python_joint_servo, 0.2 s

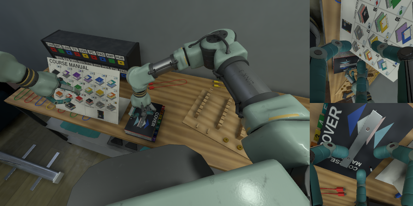R joints 92 14 -116 95 111 -76 43, 478 -37 91, 0 0 -100, 51 86 0, 46, tips 0 -31 133, 26 15 133, -27 15 132. L joints 83 58 -80 105 -115 80 36, 546 255 234, 30 -34 -89, 94 25 23, 40, tips 0 28 147, 24 -14 146, -24 -14 146. Torso joints 424. Base. Head -13 52. Camera 100 -15 652, 60 -14 -79, -23 -97 0
right.servo_j([1.607, 0.252, -2.020, 1.662, 1.931, -1.326, 0.745])
right.gripper.move(0.046)
right.move_thumb(0.000, -0.031, 0.133)
right.move_index(0.026, 0.015, 0.133)
right.move_middle(-0.027, 0.015, 0.132)
left.servo_j([1.442, 1.020, -1.394, 1.838, -2.008, 1.396, 0.624])
left.gripper.move(0.040)
left.move_thumb(0.000, 0.028, 0.147)
left.move_index(0.024, -0.014, 0.146)
left.move_middle(-0.024, -0.014, 0.146)
torso.move(0.424)
base.move(0.000, 0.000, 0.000)
head.move(-0.228, 0.909)

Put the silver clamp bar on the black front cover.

right.servo_j([1.591, 0.250, -2.026, 1.653, 1.915, -1.317, 0.749])
right.move_thumb(0.000, -0.032, 0.133)
right.move_middle(-0.026, 0.016, 0.132)
left.move_index(0.024, -0.014, 0.147)
left.move_middle(-0.024, -0.014, 0.147)
